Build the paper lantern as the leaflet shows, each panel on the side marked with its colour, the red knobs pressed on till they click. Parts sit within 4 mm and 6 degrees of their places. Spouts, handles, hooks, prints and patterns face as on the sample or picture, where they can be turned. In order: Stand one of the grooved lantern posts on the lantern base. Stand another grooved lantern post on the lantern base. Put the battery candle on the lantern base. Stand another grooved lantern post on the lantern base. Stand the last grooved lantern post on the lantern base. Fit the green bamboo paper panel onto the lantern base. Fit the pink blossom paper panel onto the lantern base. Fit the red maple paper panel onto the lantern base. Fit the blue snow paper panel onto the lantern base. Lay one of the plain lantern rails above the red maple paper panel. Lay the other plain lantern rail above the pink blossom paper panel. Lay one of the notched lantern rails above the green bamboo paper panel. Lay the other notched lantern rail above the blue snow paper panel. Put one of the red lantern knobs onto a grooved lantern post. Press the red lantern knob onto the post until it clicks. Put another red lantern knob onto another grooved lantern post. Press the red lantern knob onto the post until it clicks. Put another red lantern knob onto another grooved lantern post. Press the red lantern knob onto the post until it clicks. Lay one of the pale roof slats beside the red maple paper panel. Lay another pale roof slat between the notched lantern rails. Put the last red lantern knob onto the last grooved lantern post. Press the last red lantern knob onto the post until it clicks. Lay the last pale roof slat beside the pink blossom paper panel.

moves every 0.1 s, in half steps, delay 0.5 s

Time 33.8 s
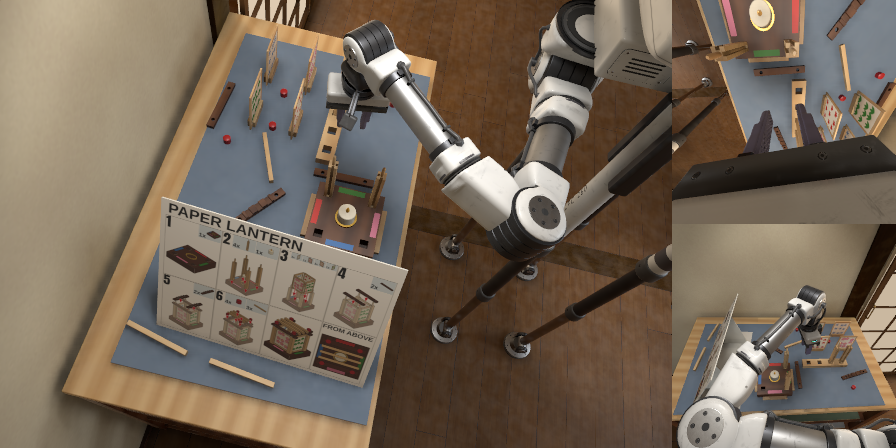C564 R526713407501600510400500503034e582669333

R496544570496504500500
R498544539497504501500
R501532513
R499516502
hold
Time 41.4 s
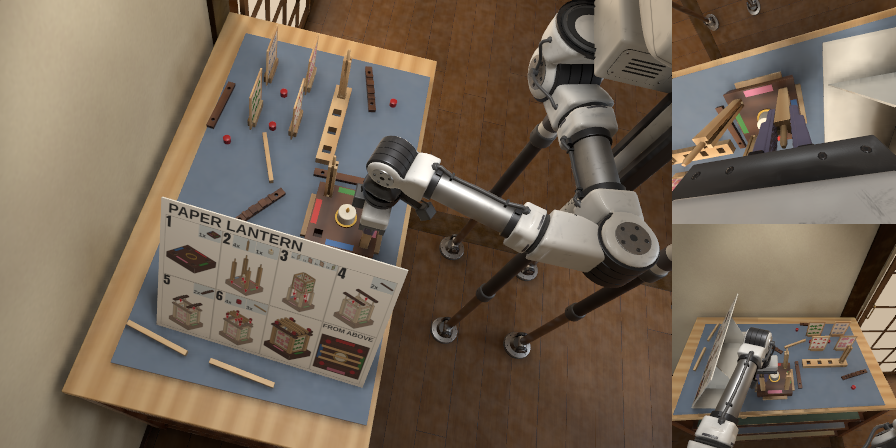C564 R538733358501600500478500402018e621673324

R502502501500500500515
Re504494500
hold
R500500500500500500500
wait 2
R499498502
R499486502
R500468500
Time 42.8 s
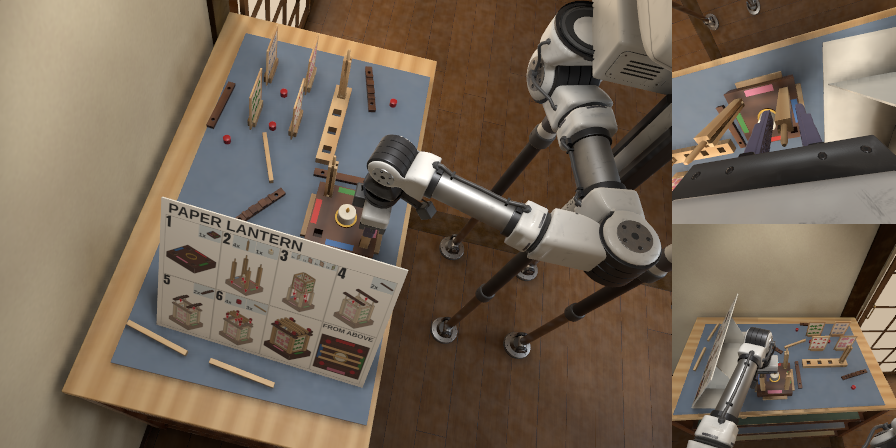C564 R538732358501600500478500402033e621672324

R488462597e439466510
R488480608e426472514
R488490613e420476518
R488494613e415474524
R488498613e411476529
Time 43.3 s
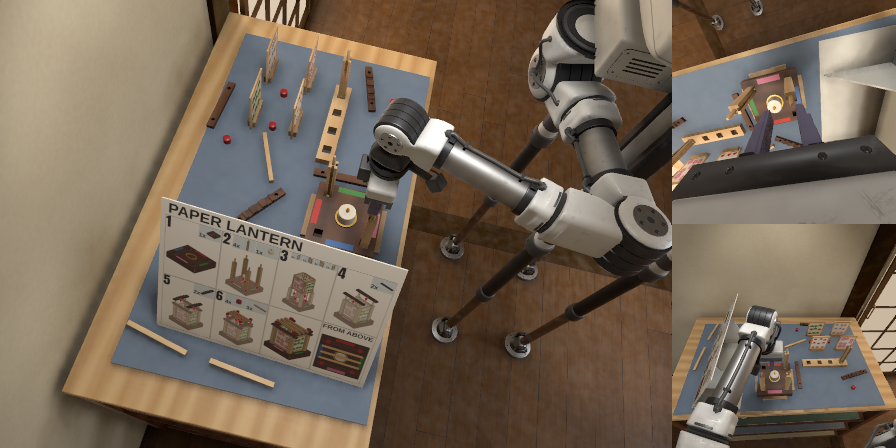C564 R538713363500600500478500402033e618662325

R486498612e408476536
R486498612e407478542
R486496612502498501500e408476551
R488496613e409476558
R488496613e408484565
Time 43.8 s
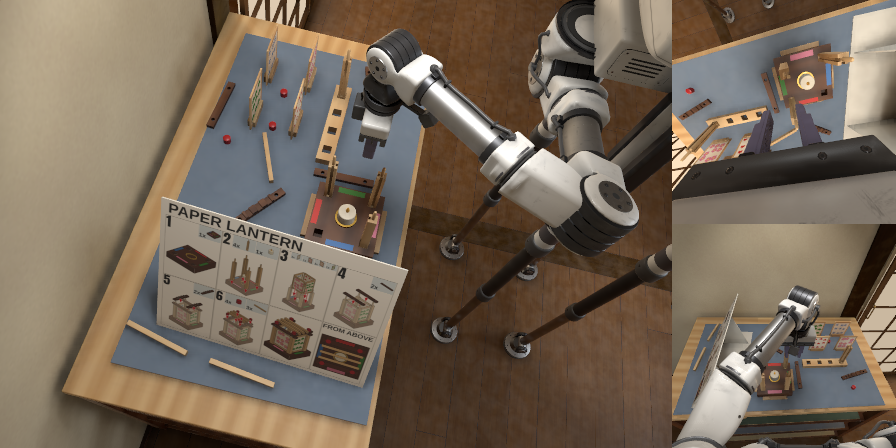C564 R534707390501600499478499402033e600654329

R488498613e401514568
R486498612e404516574
R486504612
R487516610
R490530603
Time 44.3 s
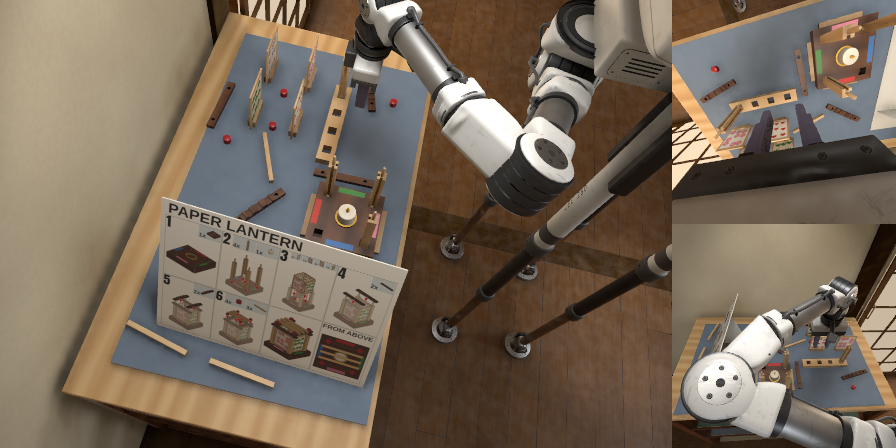C564 R531706418500600499479499402033e576648341

R492554577
R495572550e464524543
R497566523
R499546506
R500524500
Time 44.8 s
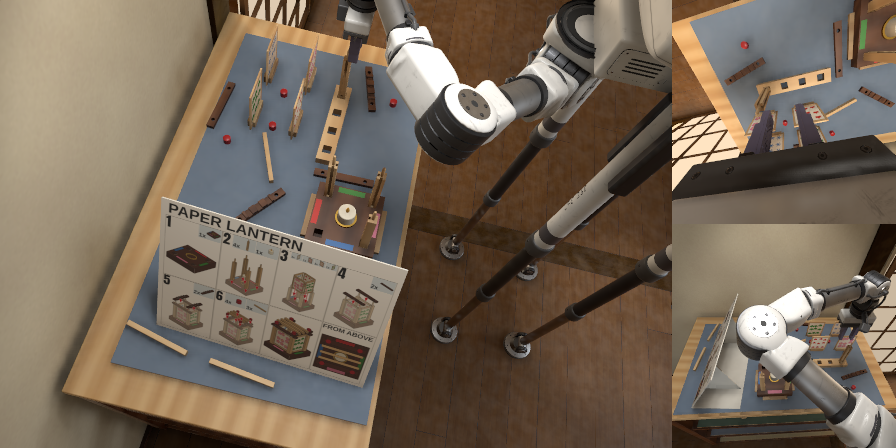C564 R527707447500600499479499402033e553649361

hold
R500502500499500502500
hold
hold
R500510500
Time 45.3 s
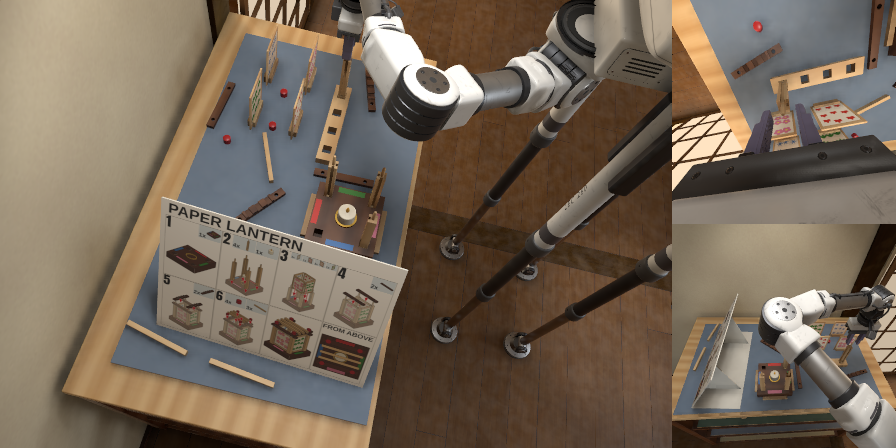C564 R526722459500600499479499402033e544654372

R500524500
R502536501
R500540500
R500538500
R500534500
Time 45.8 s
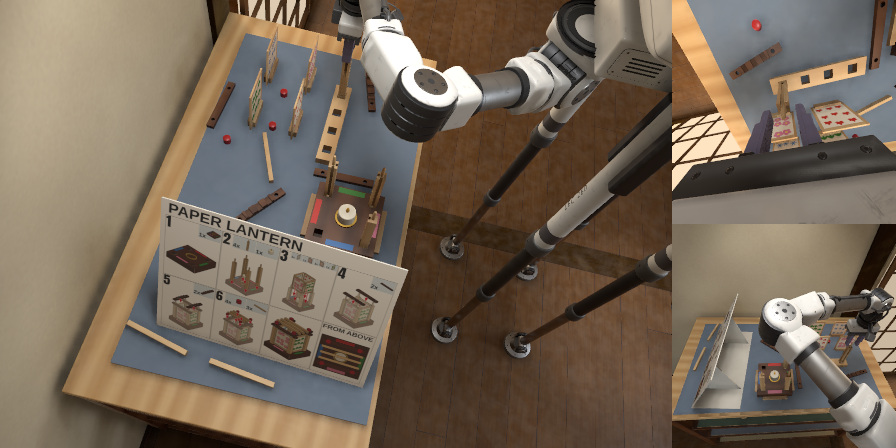C564 R526723459499600499479499402033e544654372

R500526500e497508501
R500518500e499504497
R500508500
hold
hold
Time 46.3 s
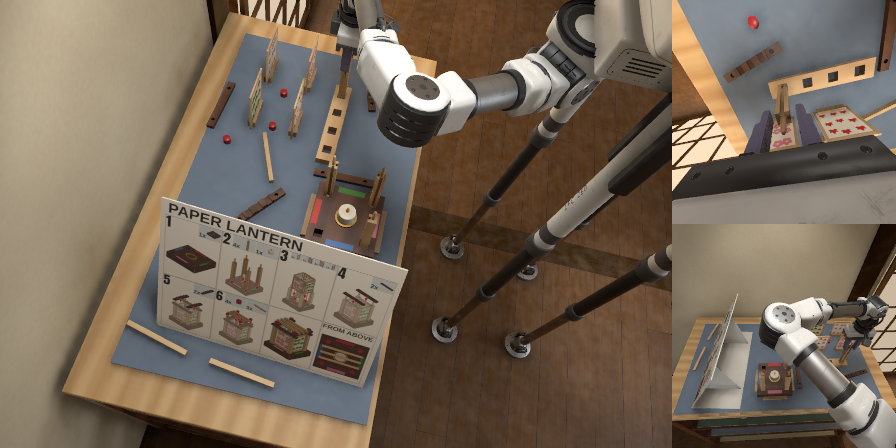C564 R526731459499600499479499402033e542659372

R500500500500500500468
hold
hold
hold
hold
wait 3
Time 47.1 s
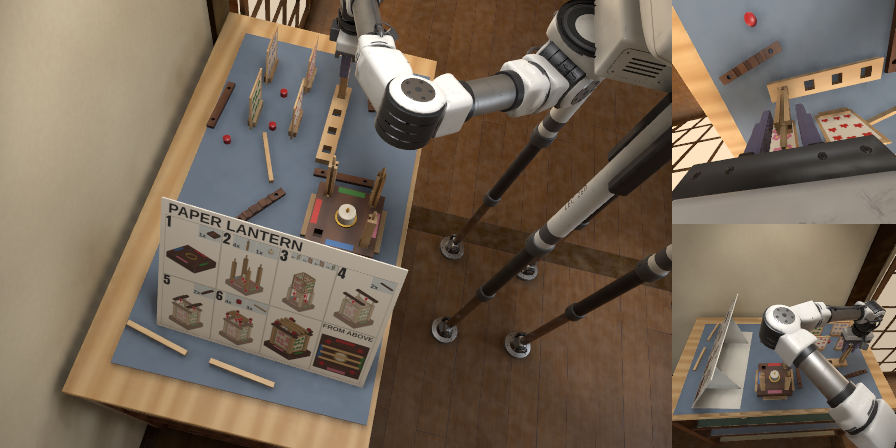C564 R526735459499600499479499402033e542661372

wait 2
R500486500
R501466498500498500500
R500436491500490500500e515464491
R495416481500480500500e524452480
R492408457500470500500e538450462
R490412437501466498500e550456445
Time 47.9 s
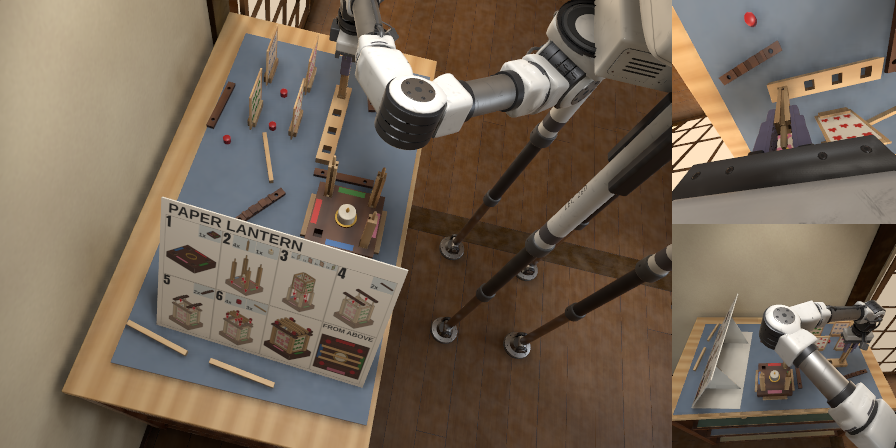C564 R526735459499600499479499402018e542661372

R489422419501464498500e560462437
R486428411500464500500e557488433
R487438405500462500500e556510433
R484444401500462500500
R484448397500462500500
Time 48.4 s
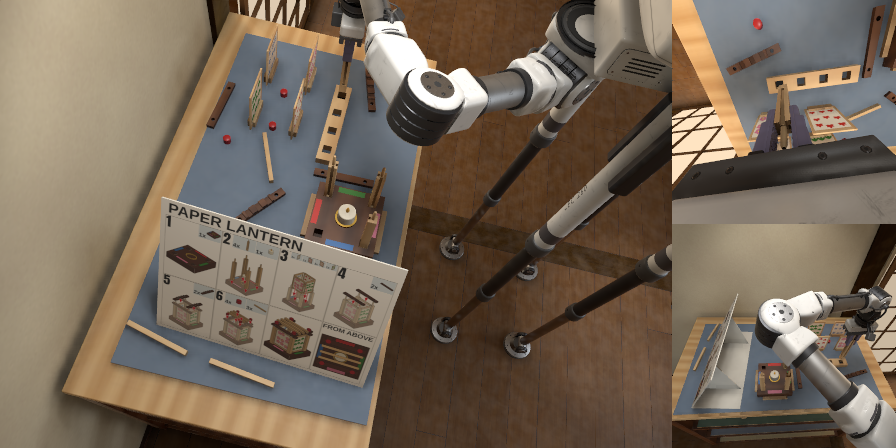C564 R525719455499600499491499400018e547652368

R486448398498464499500
R486452398498464499500e567484457
R485456395500464500500e570484461
R484462392500462500500e567486466
R484466391500462500500e561492470
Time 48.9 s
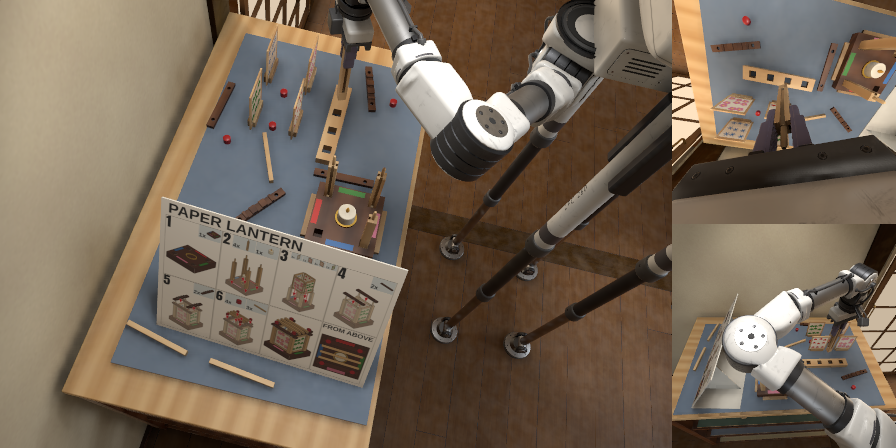C564 R522701432500600500524501403018e562649351

R484476391498464499500e555496474
R485488389500464500500e552500477
R484508391500464500500e547508477
R485528393500462500500e540518478
R486556407498462499500e533526479
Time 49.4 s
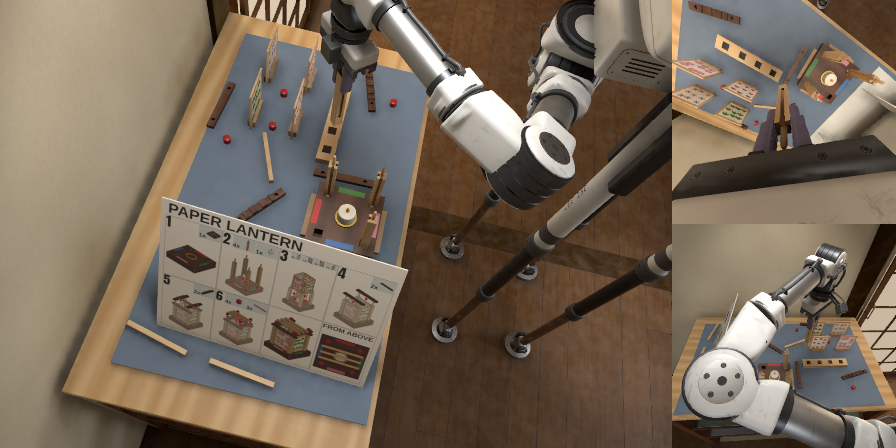C564 R519689406500600501553501415018e579646340

R491578422498462499500e526534481
R492594444500464500500e519538482
R495604461500464500500
R497606477500466500500
R498600488499468502500
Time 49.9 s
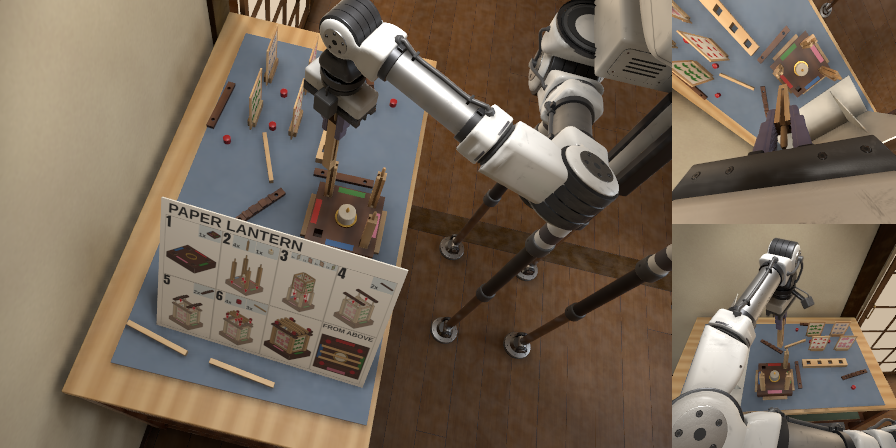C564 R515688378500600501578501437018e592647334

R500576496499474502500e501530494
R500550500500484500500e499516497
R500524500500492500500
hold
hold
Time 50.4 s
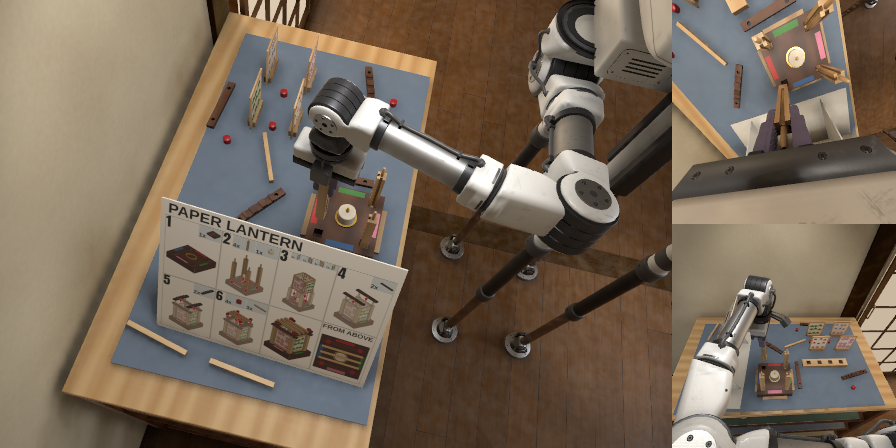C564 R514712364501600501594500465018e596658329

hold
hold
R498504499
R499510497498500499500
R499512497
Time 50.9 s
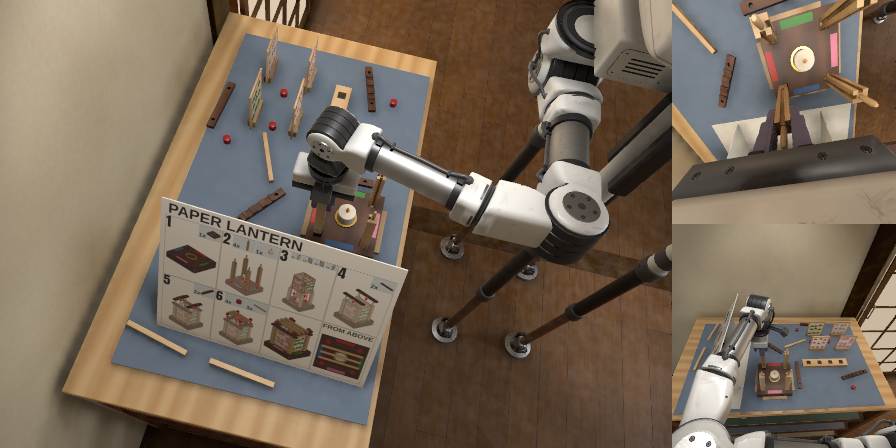C564 R514724363500600500598500478018e596662328

R500512500
R500512500
R500514500
R500516500
R500522500
R500528500
R500534500
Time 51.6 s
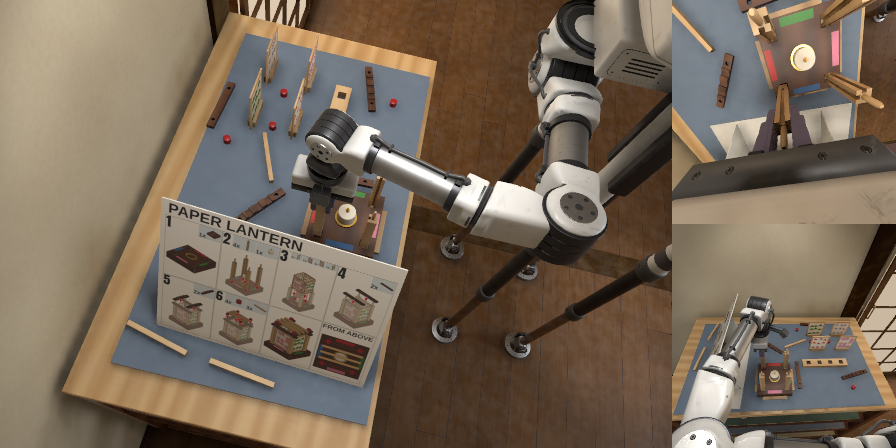C564 R514726363500600499598499478018e596663328

R500534500
R500532500e498510499
R500524500
hold
R500510500
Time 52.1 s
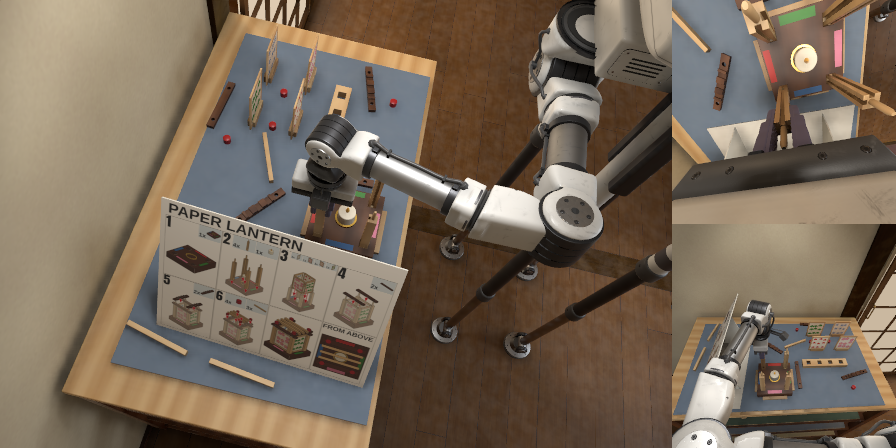C564 R514730363500600499598499478018e596665328

R500504500
R500500500
R500496500
hold
hold
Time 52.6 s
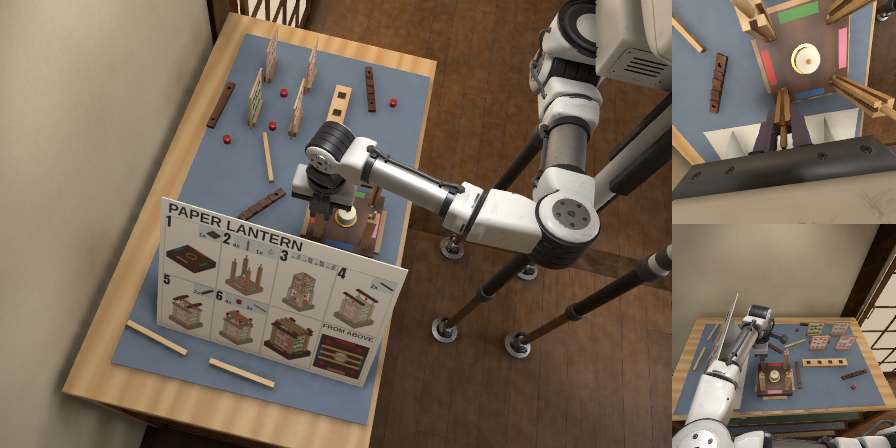C564 R514734363500600499598500478018e595667328

R500498500
R500500500500498500515
hold
R500500500500500500500
hold
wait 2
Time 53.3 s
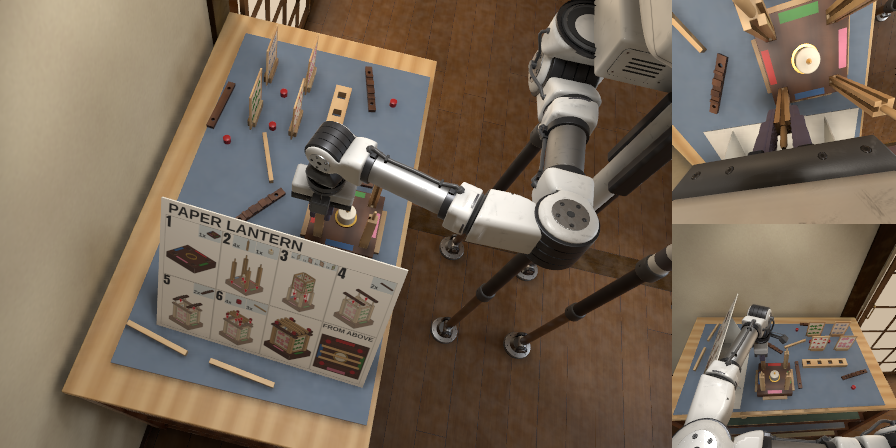C564 R514734363500600499598499478018e595667328

R500498500
R500486500
R500468500
R500438500e505466504
R498416504500500500488e504456506
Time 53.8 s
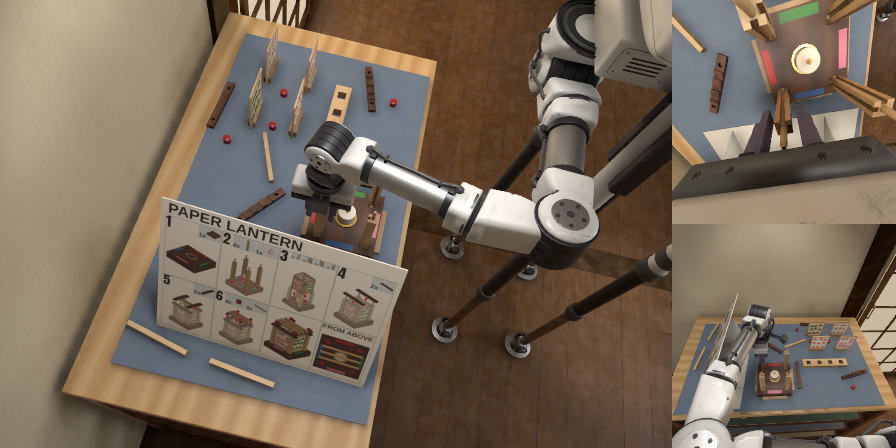C564 R514733363500600499598499479033e595667328

R490412524e488454512
R476426551502500501500e465460520
R462458577501500503500
R455486594
R453506604
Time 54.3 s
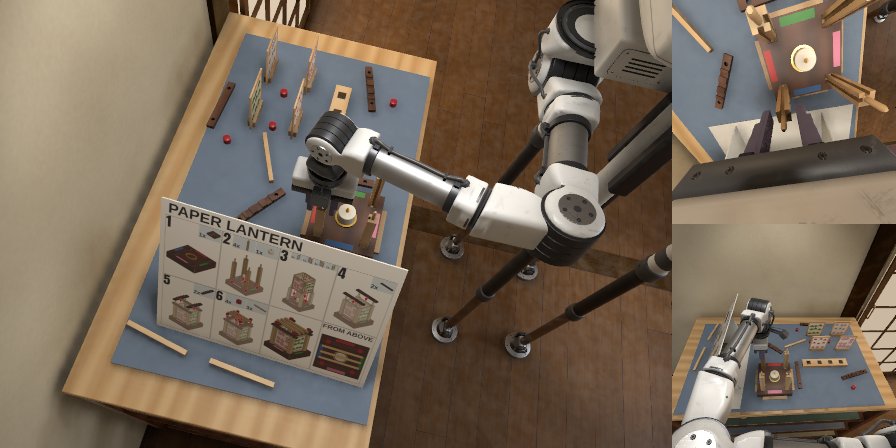C564 R514725363500600499598500479033e596664328

R453516604
R453522602501500503500e419504545
R452524601e425504548
R452524601e424506554
R452524601501500503500e423512560
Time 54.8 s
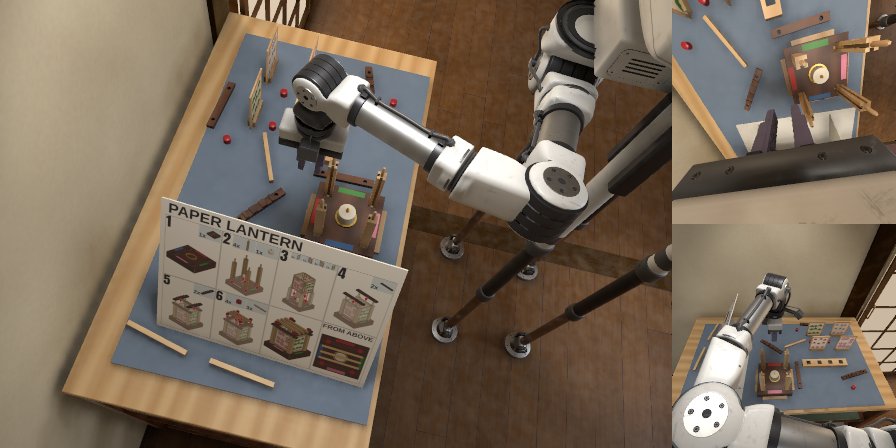C564 R506712379499600500598501479021e586656333

R453524602e429512563
R453524602501498503500e431514568
R453524602e432516575
R452524601501500503500e438518578
R456526596e444518578
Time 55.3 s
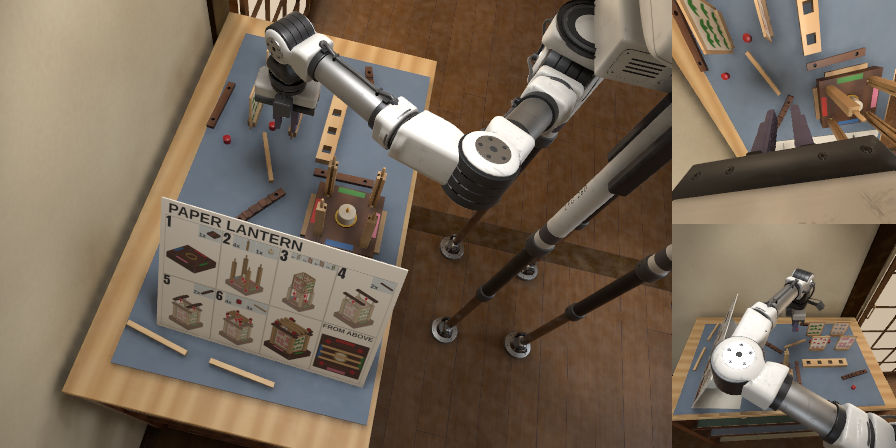C564 R493718405498600500598502479021e565657346

R460528587501500503500
R470528563
R481524538
R491512516501500503500
hold
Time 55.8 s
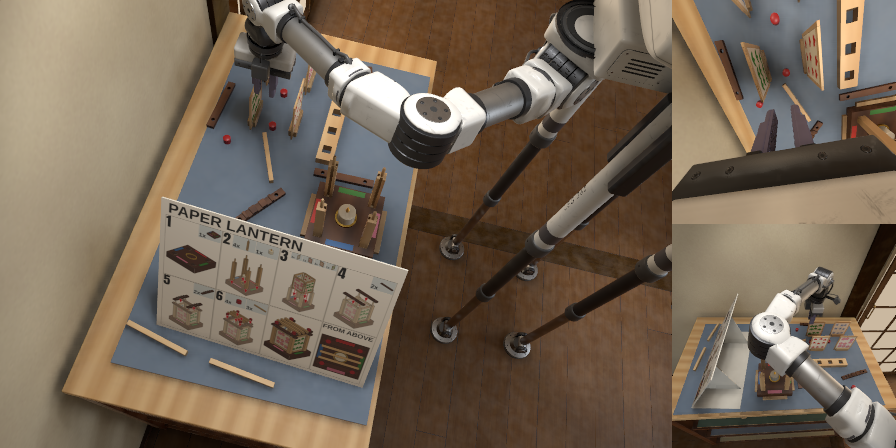C564 R481724431497600501598503479021e547661364

R500500500
hold
hold
R501512498
R503524499
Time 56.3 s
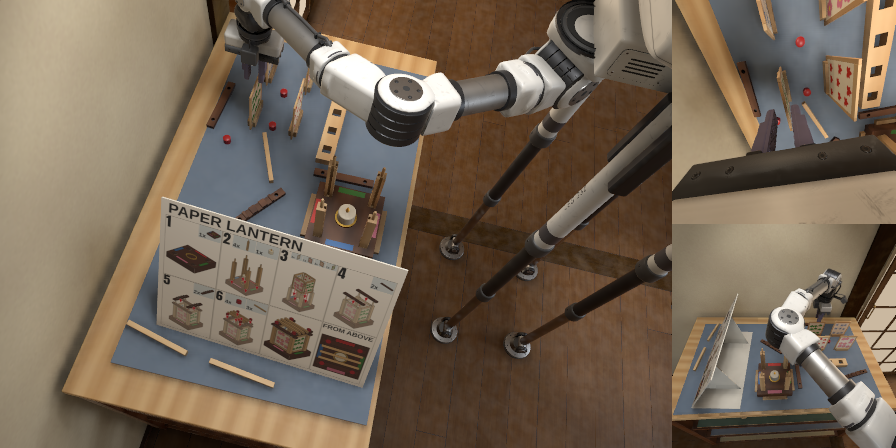C564 R475729443495600501598505479021e539665377

R503534499
R500536500
R500530500
R500518500e499500502
R500508500e499496502
hold
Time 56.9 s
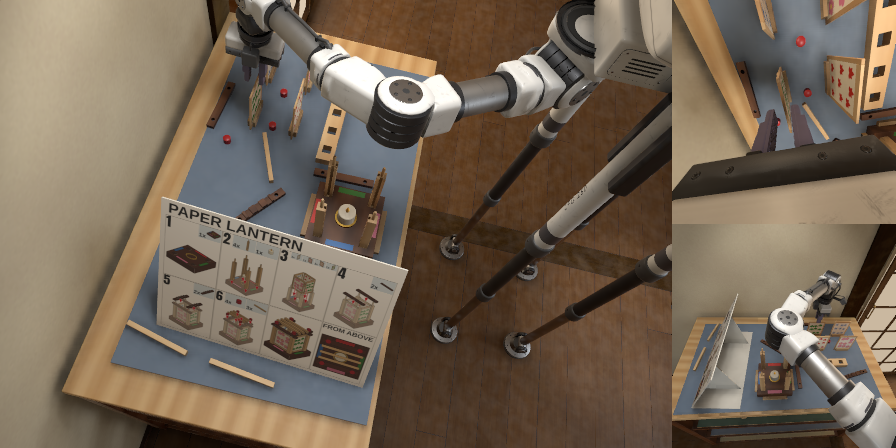C564 R476732443495600501598505479021e539666376

hold
R500500500500500500480
hold
hold
hold
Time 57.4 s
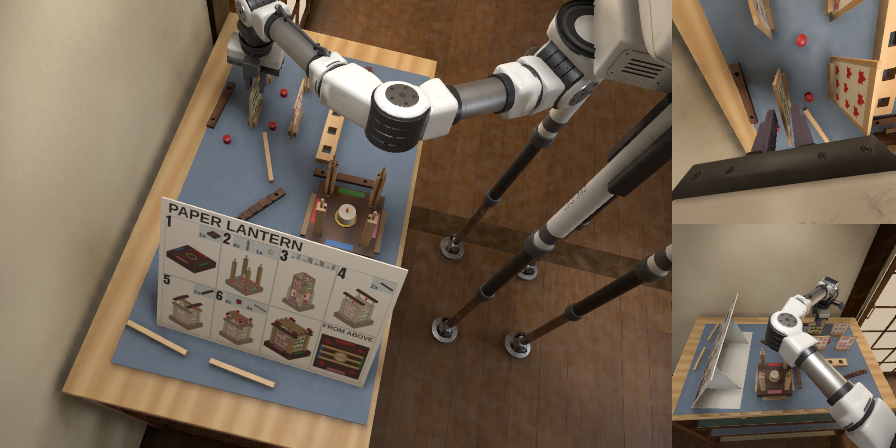C564 R476738443495600501598505479021e539669376

hold
hold
hold
hold
R500484500
R500466500498502499500
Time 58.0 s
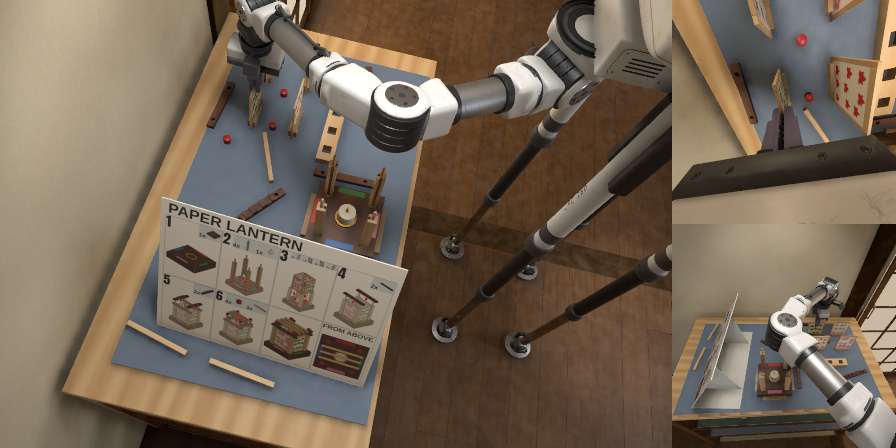C564 R476738443495600501598505479004e539669376

R500436500498512499500
R500416500500524500500
R503404497500532500500e510452498
R508404492499538497500
R522410479499540497500
R536420461499540497500
R550434445500540500500e540468443
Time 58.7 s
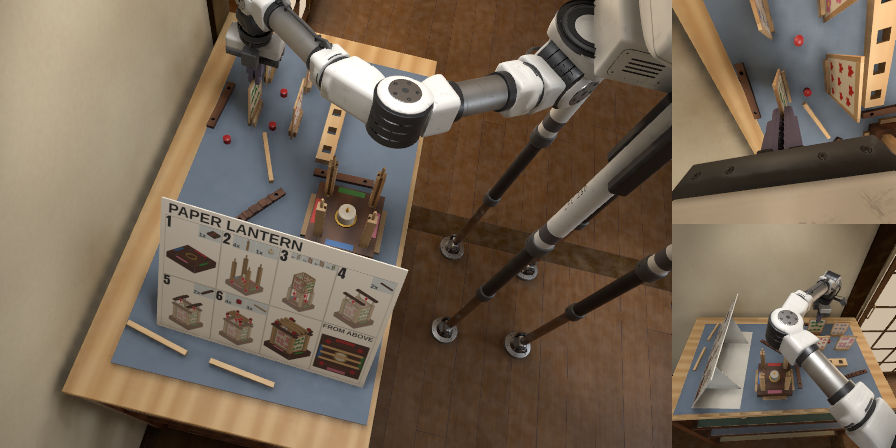C564 R476729443495600501596505474004e539666377

R557446440500540500500e548474436
R562458433499540497500e551482433
R563464431499540497500e556490433
R565468430499540497500e556492437
R567470431499540497500e560498437
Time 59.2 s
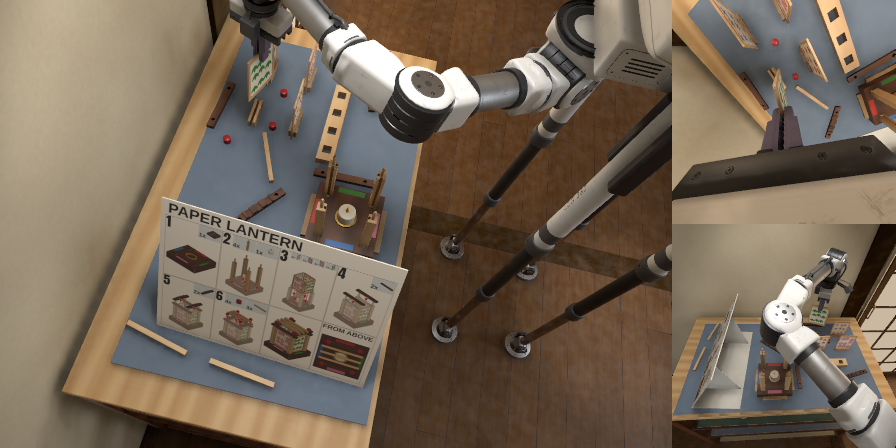C564 R481706437497600502583504444004e543656372

R565470430499540497500e561502441
R565470430498540499500e566500444
R565470430498540499500
R565468430498540499500
R566472428499540497500e576494455
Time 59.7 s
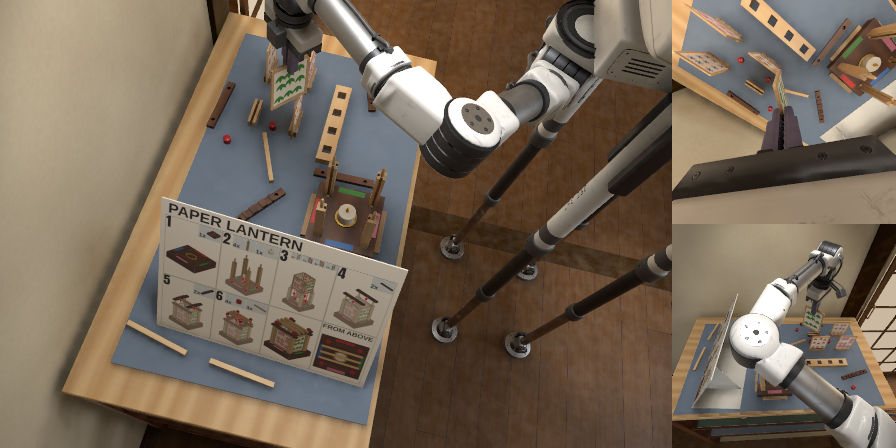C564 R497696421498600502558503418004e557651355

R566476428499540497500e588482458
R569486427498540499500e588490462
R565500430498540499500e594494465
R553532444498540499500e576512470
R536558461498538499500e551534474
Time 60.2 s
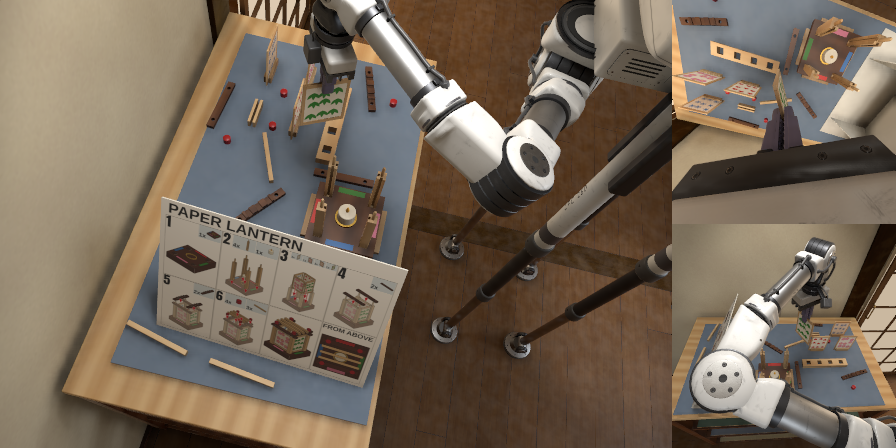C564 R514688403499600502526502403004e574652341

R518562479498530499500e521544481
R506546492498520499500e507530490
R501526498
R499510502500504500500
hold
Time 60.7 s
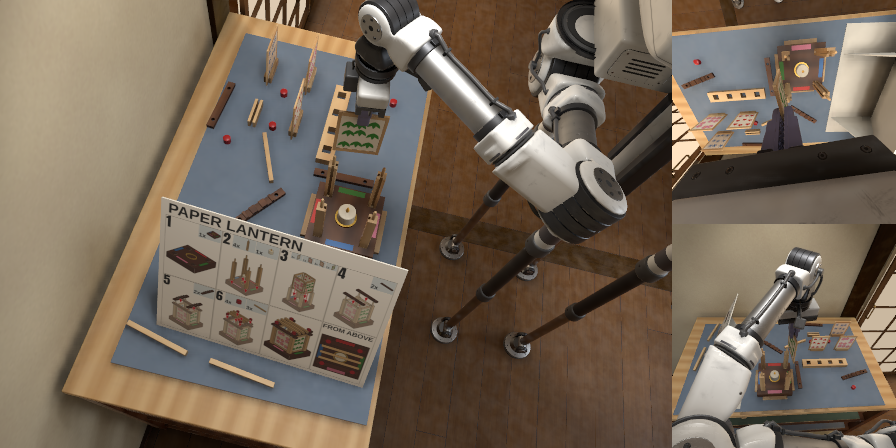C564 R530690387500600501490501400004e596651331

hold
R500498500
R502500501500498500500
R503504499
R501508498498496499500
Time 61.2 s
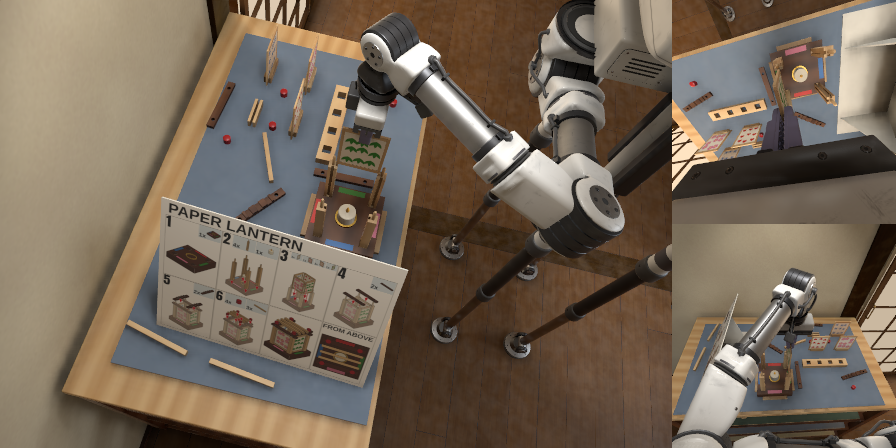C564 R531698385500600500478500403004e599657329

R500510500
R500510500
R500508500
R500506500
hold
hold
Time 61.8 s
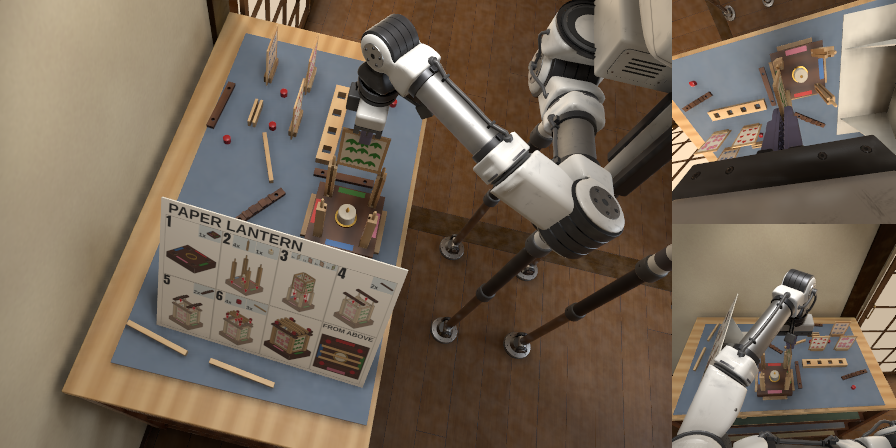C564 R531699385500600500479500402004e599658329

hold
R500516500500502500500
R500536500
R500564500
R500578500e506534492
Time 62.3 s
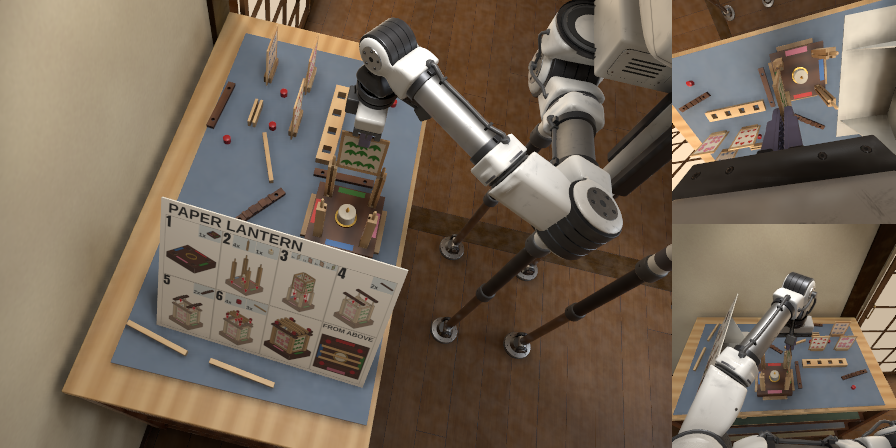C564 R531701385500600499480500402004e598658328

R500572500501500503500
R502550501
R502526501
hold
hold
hold
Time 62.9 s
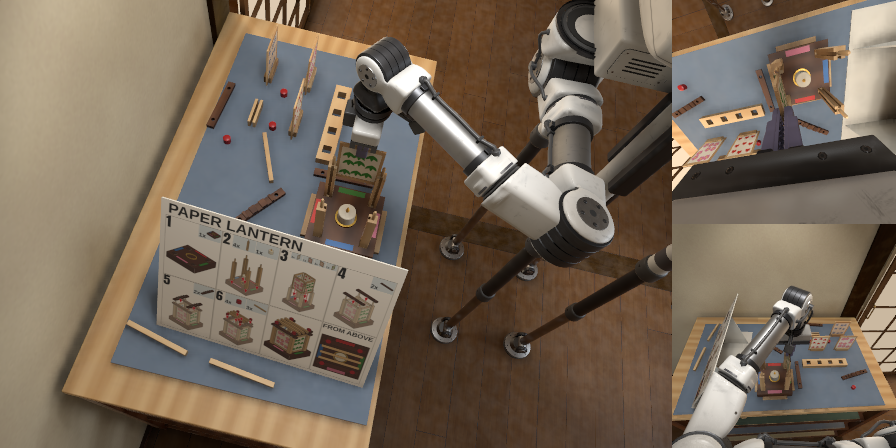C564 R531712385501600499479500402004e598664327

R498502499499500497500
R498506499
R498510499
R500510500
R500506500
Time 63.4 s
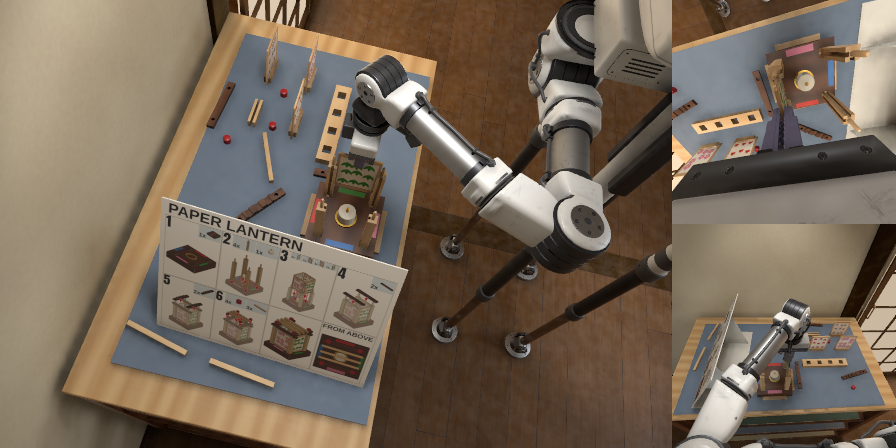C564 R531719385499600500479500402004e599668327

hold
hold
R500516500
R500530500
R502540501
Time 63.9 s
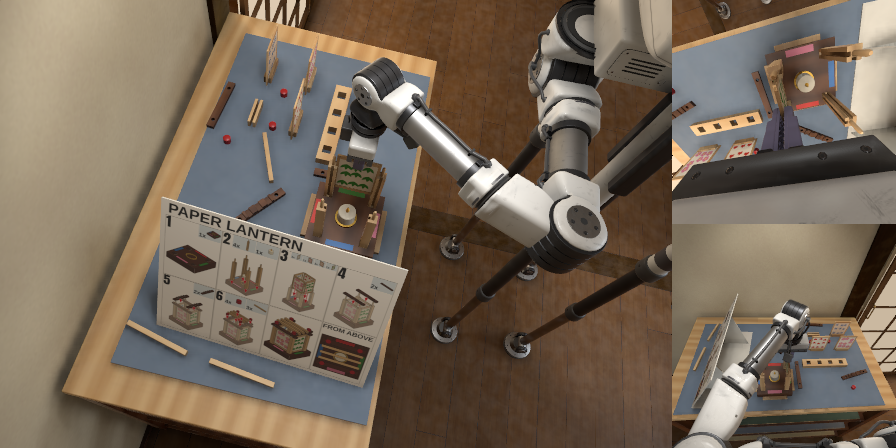C564 R531720385501600499479499402004e599668327

R500538500
R500530500
R500518500
R500508500
hold
hold
